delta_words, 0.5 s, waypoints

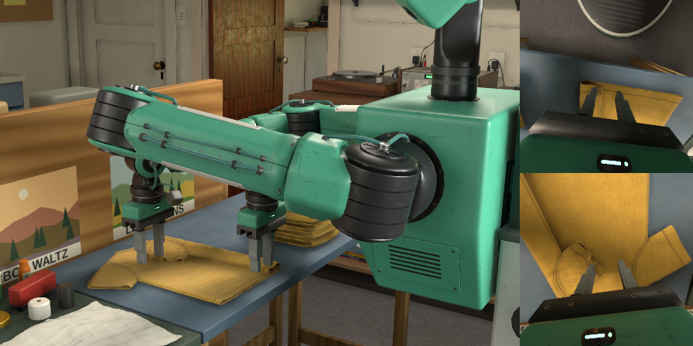R -227 552 1425, 2 100 1, -55 2 -84, 43. L 9 546 1366, 0 100 2, -57 1 -82, 34. Base. Camera 579, 0 25 97, 100 -1 0

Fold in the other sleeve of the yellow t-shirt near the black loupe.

R left 18 up 2 near 32 tipnear 1 L left 8 up 5 near 12 tipnear 1 B500500500
